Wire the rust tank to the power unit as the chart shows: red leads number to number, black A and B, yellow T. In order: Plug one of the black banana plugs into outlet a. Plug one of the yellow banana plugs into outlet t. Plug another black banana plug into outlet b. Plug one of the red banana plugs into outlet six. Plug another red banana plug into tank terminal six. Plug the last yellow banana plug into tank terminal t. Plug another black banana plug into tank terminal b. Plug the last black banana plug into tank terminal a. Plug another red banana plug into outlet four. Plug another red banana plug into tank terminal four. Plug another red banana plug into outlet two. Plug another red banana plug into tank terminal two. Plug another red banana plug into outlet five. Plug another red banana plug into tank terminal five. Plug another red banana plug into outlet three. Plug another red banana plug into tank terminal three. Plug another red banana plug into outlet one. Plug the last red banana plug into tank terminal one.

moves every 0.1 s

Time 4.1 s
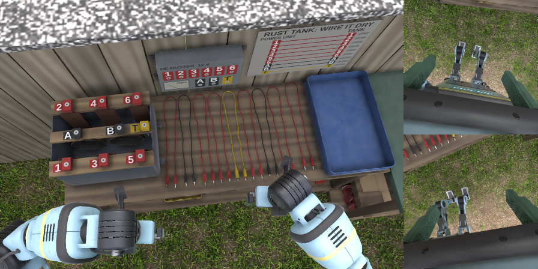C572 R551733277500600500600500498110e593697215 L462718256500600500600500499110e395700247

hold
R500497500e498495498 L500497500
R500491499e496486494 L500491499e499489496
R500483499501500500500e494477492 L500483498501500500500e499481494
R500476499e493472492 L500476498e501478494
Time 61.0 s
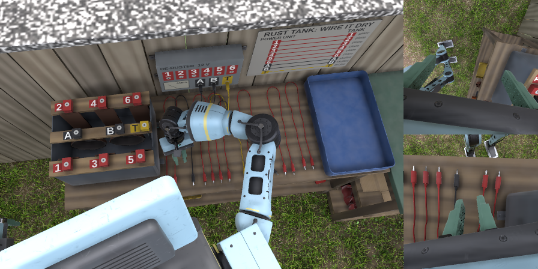C572 R482807322508589456405493469022e548733327 L370747248500600500490500599110e338711180

R495525488491523493500
R497517493493516495500
R498510496497509497500
R500504498499503499500
hold
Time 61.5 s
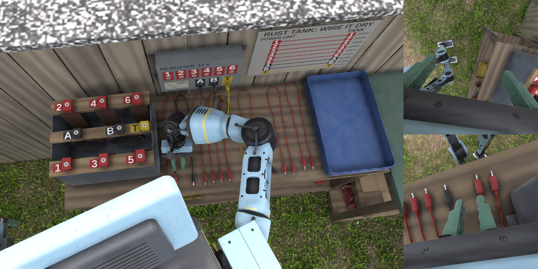C572 R480816318502584445400500495022e547739327 L370747248500600500490500599110e338711180

R500500500500500500500
hold
R500500500500500500524
R500503497
R499509492
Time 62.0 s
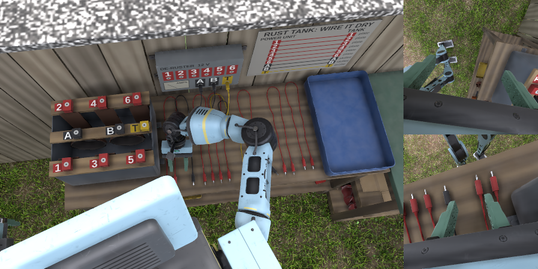C572 R480817317502584445400500496046e547739327 L370747248500600500490500599110e338711180

R498515487
R497518484
R497518487501500500500
R498516491
R500512496
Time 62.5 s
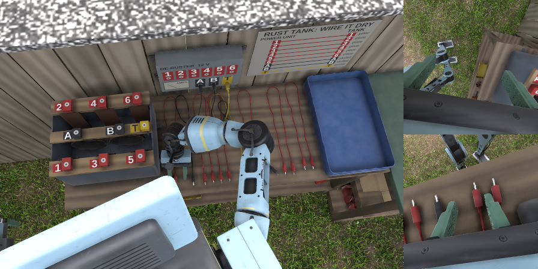C572 R479826311502584446400500495046e545744326 L370747247500600500490500599110e338711180

R501509498
R500505499
hold
hold
R500500500500500500460
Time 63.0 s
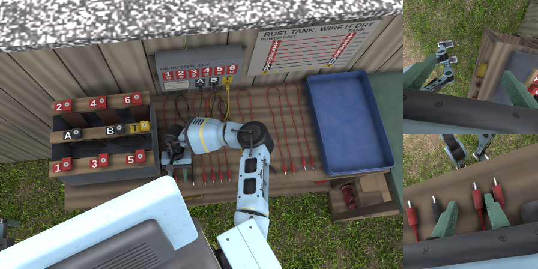C572 R479828311502584446400500495046e545745326 L370747248500600500490500599110e338711180

R500500500500500500460
R500500500500500500460
hold
hold
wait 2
R502498501
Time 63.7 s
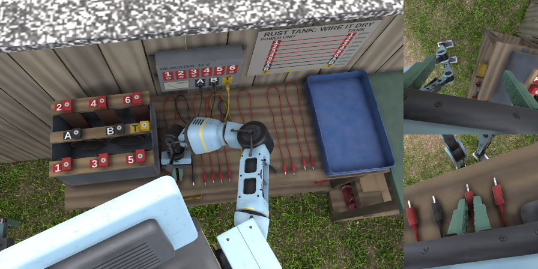C572 R479828311502584446400500495012e545745326 L370747248500600500490500599110e338711180

R506494501
R511487501499501500500
R516481502498502500500
R518476502493506500500
R518472503487512499500e524491495
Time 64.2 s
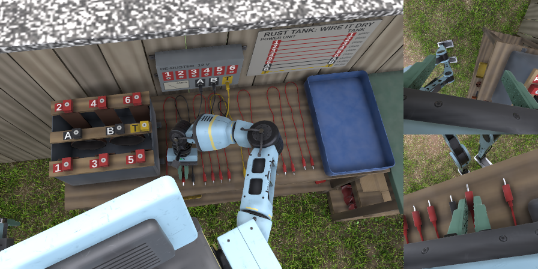C572 R486820311500581442400500500012e553741325 L370747247500600500490500599110e338711180

R518470505482517499500
R518469507480520499500
R519469509478521498500
R520469511477522498500
R520469514478522499500
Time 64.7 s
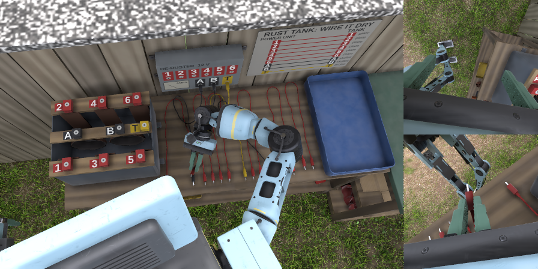C572 R496803316475555420407510535012e568739320 L370747248500600500490500599110e338712180

R521469516478522499500
R522470518478521499500
R522470519477521498500
R522470522477522498500
R521472523478522499500
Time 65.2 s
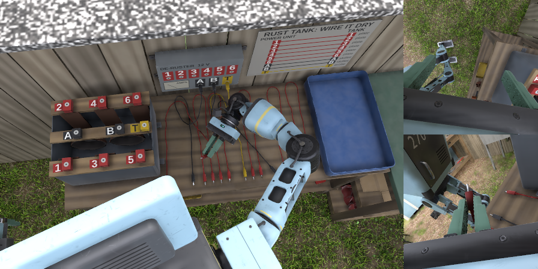C572 R507788325446525420426531560012e580739313 L370747248500600500490500599110e338712180

R521474524478522499500
R521475526478522499500
R520476527478522499500
R519478528478521499500
R518480529478521499500
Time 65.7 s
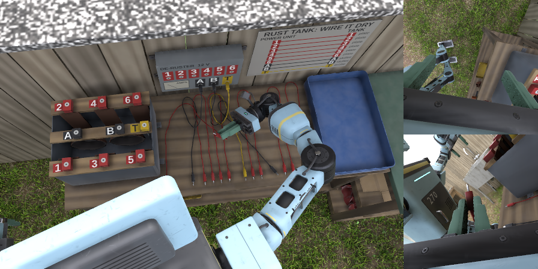C572 R519772341415496448458562566012e590738305 L370747247500600500490500599110e338712180

R517482530478522498500
R515485530478522498500
R514487531478522499500
R513489532478522499500
R511492532478522499500
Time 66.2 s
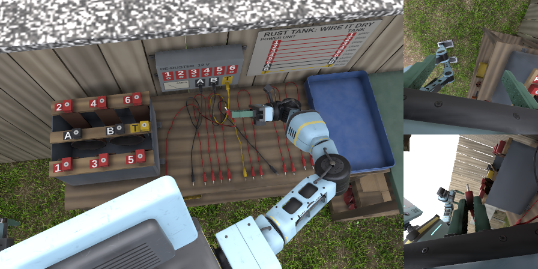C572 R527764358401486492484588546012e598735296 L370747248500600500490500599110e338712180

R509495532478522498500
R507499532478522498500
R504502532479522498500
R501504532480521498500
R499503530484516499500
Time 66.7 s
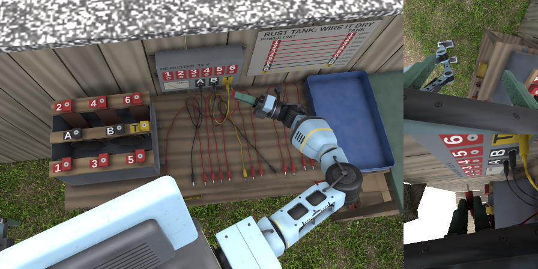C572 R530764375407495536499600510012e603732289 L370747247500600500490500599110e338711180

R496501527490510499500
R494499522495505499500
R496498515
R498498508500501500500
hold
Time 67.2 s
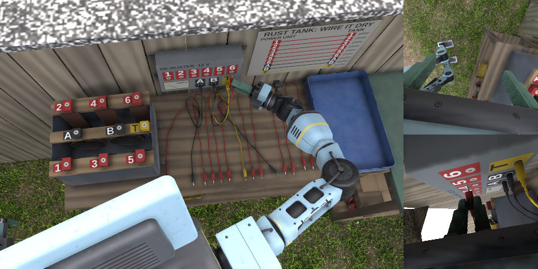C572 R529764386411500545500600500012e600732293 L370747248500600500490500599110e338711180

hold
hold
R500501501
R501502502
R501503502
R502503503
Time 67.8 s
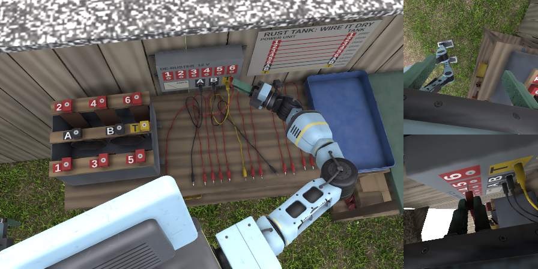C572 R529764386411500546500600500012e600733294 L370747248500600500490500599110e338711180

R503503504
R503503504
R502503503
R502503504500501500500
R501502505
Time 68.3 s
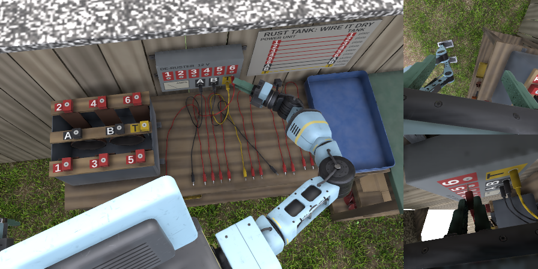C572 R530766388411500546500600500012e599734295 L370747248500600500490500599110e338711180

R500501505
R499500505
R500500505
R500500506
R500499506
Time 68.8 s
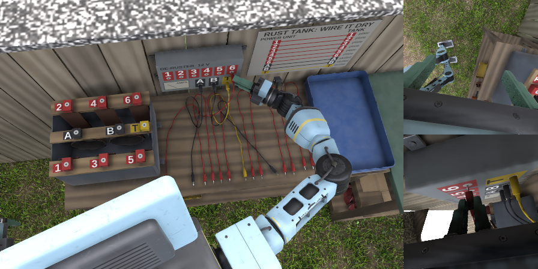C572 R530766391411500546500600500012e597734297 L370747247500600500490500599110e338711180

R500499507
R500499508500501500500
R500499508
R500499509
R500499510
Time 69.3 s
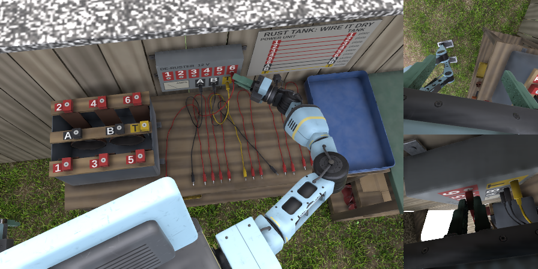C572 R530766392411501545501600500012e595735299 L370747247500600501490499599110e338711180

R500499512
R500499511
R500499511
R500499512
R500501502500501500500
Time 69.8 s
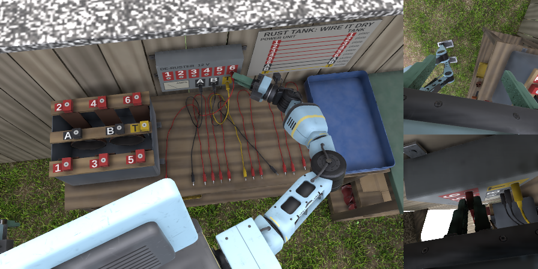C572 R530766394410501544501600500012e594736301 L370747247500600501490499600110e338711180

R500501502500502500500
hold
hold
hold
hold
R500499501499502500500
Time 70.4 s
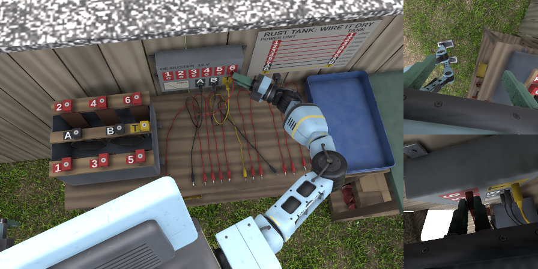C572 R530766394410500545500600500012e595735300 L370747247500600501490500599110e338711180

R500499500
R501499499500501500500
hold
hold
R501500499500500500511
hold
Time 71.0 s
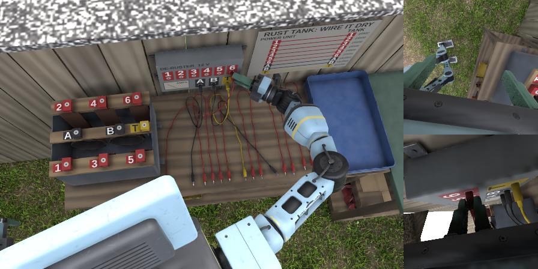C572 R530766394411501546501600500014e595735299 L370747248500600500490500599110e338711180

hold
hold
hold
R503500497
R508499493
R515496488502498500500
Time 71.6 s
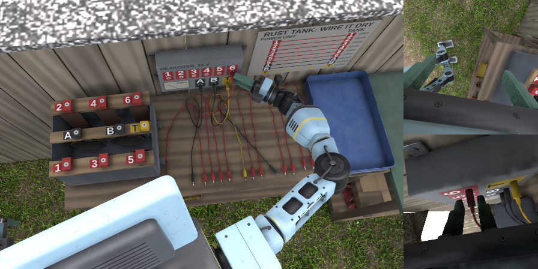C572 R532766392411501546501600500023e597734297 L370747248500600500490500599110e338711180

R520493483505496500500
R520486480511490501500
R515479478516484501500
R508479477520480500500
R501482475522479500500
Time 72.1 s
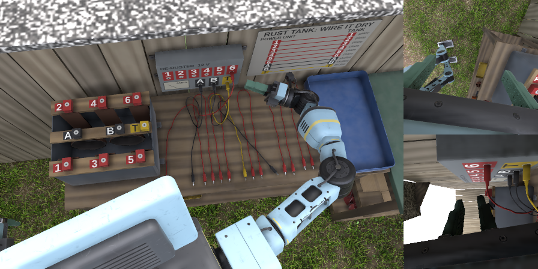C572 R540758381403492525498597522023e598734295 L370747247500600500490500599110e338711180

R494487473522478500500
R488492471522478500500
R481498470522478501500
R477503470522478501500
R473509469522478500500
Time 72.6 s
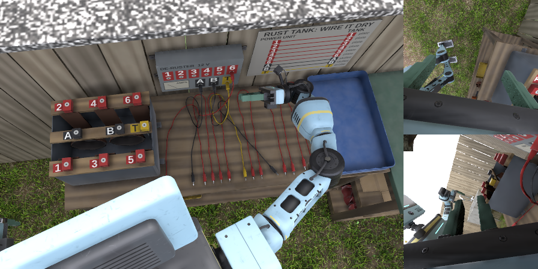C572 R533755365403490480480581556023e592736303 L370747247500600500490500599110e338711180

R470513469522478500500
R466518468522478500500e484501515
R463522468522478500500
R463524469522479500500
R462528470521479500500
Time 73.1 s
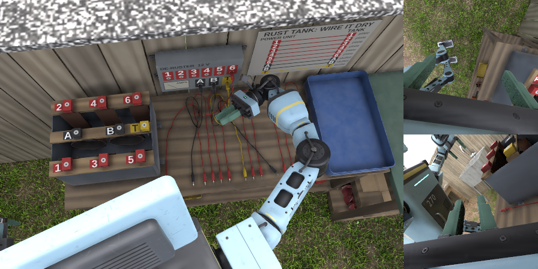C572 R514765348419507441453553571023e583738310 L370747248500600500490500599110e338712180

R462531471521479500500
R462534471521479500500
R464536472521480500500
R466537474521480500500
R467540475522479500500e473502514
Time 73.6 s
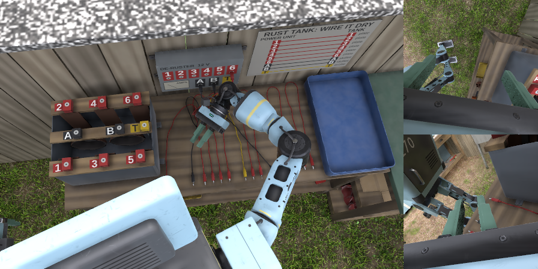C572 R494784332447534422425525562023e571742318 L370747247500600500490500599110e338712180

R470542476522479500500
R474543478522479500500
R478544479522480500500
R483542482521481500500
R487539486519482500500
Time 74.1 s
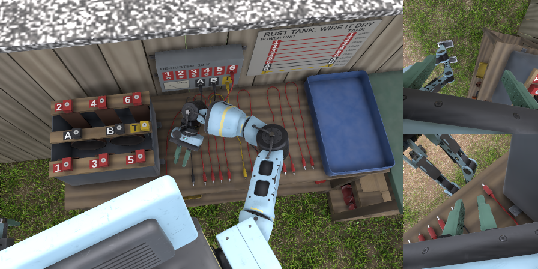C572 R481807320477565428406504534023e557744323 L370747248500600500490500599110e338712180

R492530490515486500500
R497519494510491500500
R499509498
hold
R500500500
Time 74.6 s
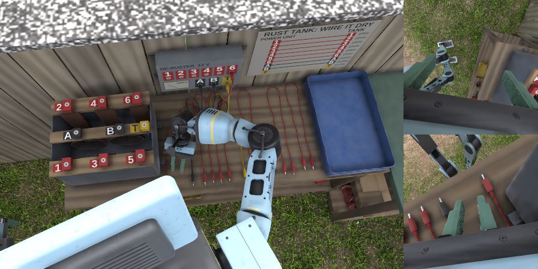C572 R479817317487576436402500519023e552746324 L370747248500600500490500599110e338712180

hold
R500500500500500500540
R500500500500500500540
R500500500500500500540
R500500500500500500540
R500500500500500500537
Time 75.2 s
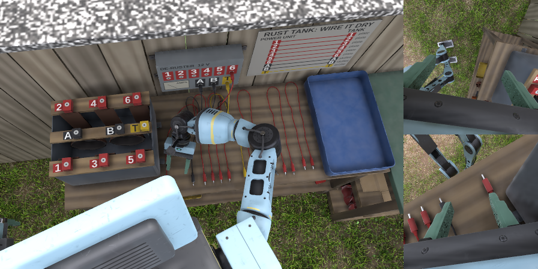C572 R479817317487576436402500519067e552746324 L370747248500600500490500599110e338712180

hold
hold
hold
R500501499
R498505495
R496510489
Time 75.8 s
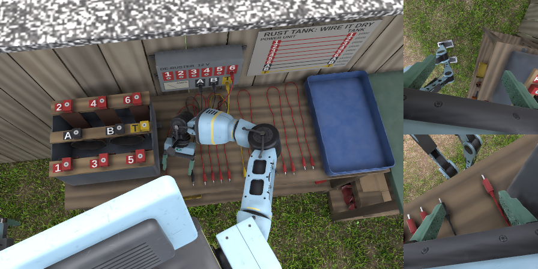C572 R478818316487576436402500519090e552746324 L370747248500600500490500599110e338712180

R495515485501500499500
R494517484
R496516487
R498513492
R499510497
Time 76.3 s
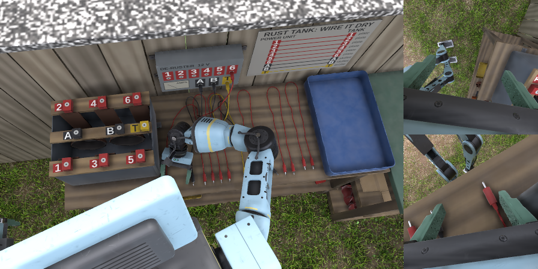C572 R476826309488577437402500519090e550750324 L370747247500600500490500599110e338712180

R500508499
R500504499
hold
hold
hold
R500500500500500500460
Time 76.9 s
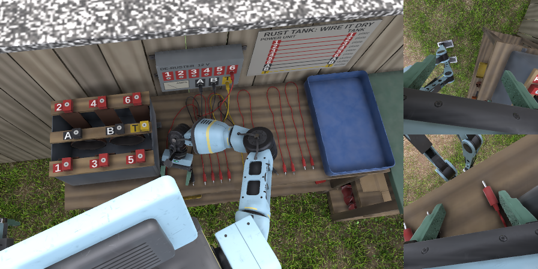C572 R476828309488577437402500519090e549752323 L370747248500600500490500599110e338712180

R500500500500500500460
R500500500500500500460
R500500500500500500460
R500500500500500500460
R500500500500500500460
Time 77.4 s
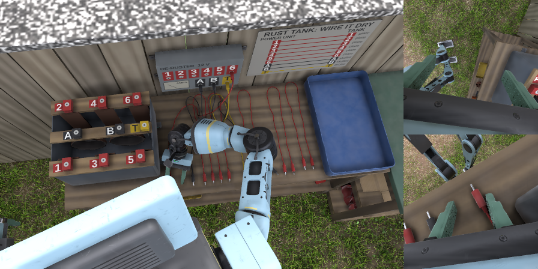C572 R476828309488577437402500519047e550752323 L370747248500600500490500599110e338712180

R500500500500500500460
R500500500500500500468
hold
hold
R502498501
